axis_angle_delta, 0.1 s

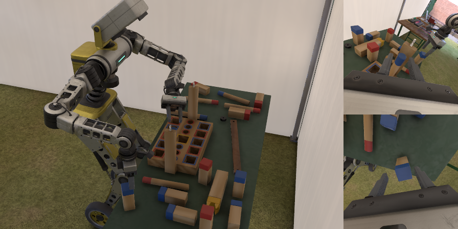R 365 -517 150, 0 0 -100, 52 -86 0, 69. L 450 -198 244, 35 -88 -31, -89 -42 18, 40. Base. Camera 830 -1422 1162, -25 78 -57, 95 31 0

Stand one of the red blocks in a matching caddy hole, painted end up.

right position: 0.0 0.0 0.0
left position: -0.5 6.0 1.7; rotation: -0.13 0.90 0.43 18.8; gripper: 4.5
base: 0.0 0.0 0.0
